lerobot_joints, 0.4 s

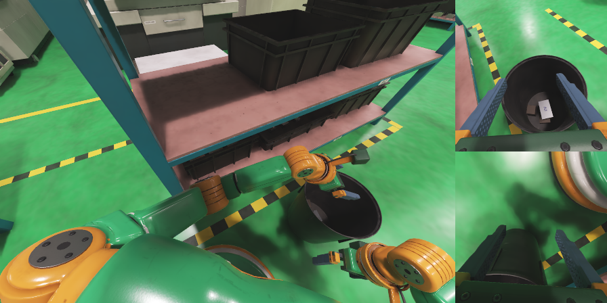R joints -14 50 5 143 56 -113 39, 218 -246 275, 0 0 -100, 0 100 0, 80. L joints 52 -17 -54 71 37 -57 172, 417 -237 394, 35 -75 -57, -93 -36 -9, 80. Torso joints 220. Camera 124 21 782, 60 19 -78, 30 -95 0
{"right_j1.pos": -14.3, "right_j2.pos": 50.1, "right_j3.pos": 4.9, "right_j4.pos": 142.9, "right_j5.pos": 55.6, "right_j6.pos": -112.7, "right_j7.pos": 38.9, "right_grip.pos": 100, "left_j1.pos": 52.2, "left_j2.pos": -16.8, "left_j3.pos": -54.0, "left_j4.pos": 71.1, "left_j5.pos": 36.8, "left_j6.pos": -57.0, "left_j7.pos": 172.1, "left_grip.pos": 100, "t1.pos": 219.5}

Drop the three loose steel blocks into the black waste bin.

{"done": true}
